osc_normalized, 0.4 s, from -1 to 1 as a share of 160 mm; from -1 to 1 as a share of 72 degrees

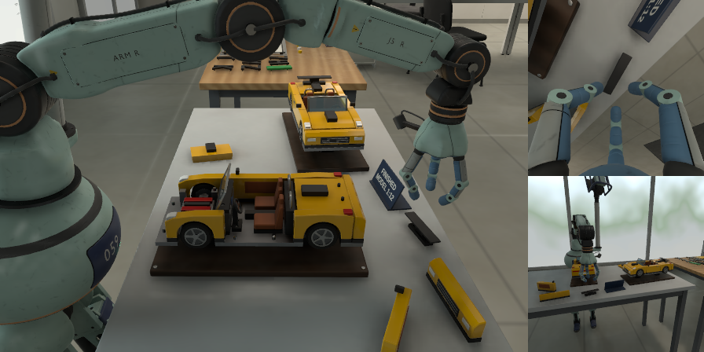R 686 77 106, 0 0 -100, 98 18 0, 42, tips 0 -29 147, 25 15 147, -25 14 147. Base. Camera 384 -654 550, -2 87 -49, 100 2 0

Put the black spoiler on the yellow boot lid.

[0.018, 0.013, -0.302, 0.000, 0.000, 0.033, 0.41, 0.000, 0.000, 0.000, 0.000, 0.000, 0.000, 0.000, 0.000, 0.000, 0.000, 0.000, 0.000]
